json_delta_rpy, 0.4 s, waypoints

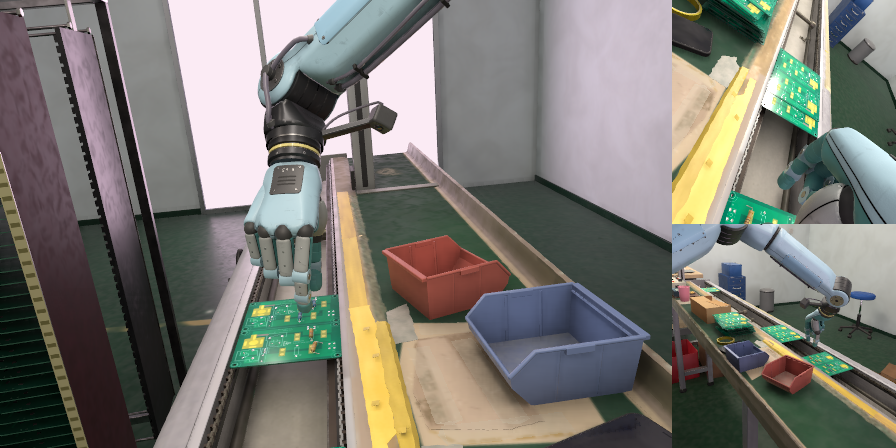R 657 483 74, 0 0 -100, -57 82 0, 19, tips 15 24 124, 15 72 126, 6 44 74, -10 40 66, -21 39 60. Camera 272 809 302, 68 -67 -30, -72 -69 -10

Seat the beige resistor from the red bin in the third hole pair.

{"arm": {"position": {"x": -0.8, "y": -0.1, "z": -8.0}, "rotation": {"roll": -0.1, "pitch": 0.1, "yaw": -0.5}, "grip": 0.01, "thumb": {"thumb_x": 0.6, "thumb_y": 16.1, "thumb_z": -4.4}, "index": {"index_x": 1.6, "index_y": -17.4, "index_z": -4.4}, "middle": {"middle_x": 0.3, "middle_y": -0.1, "middle_z": -3.2}, "ring": {"ring_x": 0.3, "ring_y": 0.5, "ring_z": -3.1}, "little": {"little_x": -0.1, "little_y": 0.1, "little_z": -2.0}}}
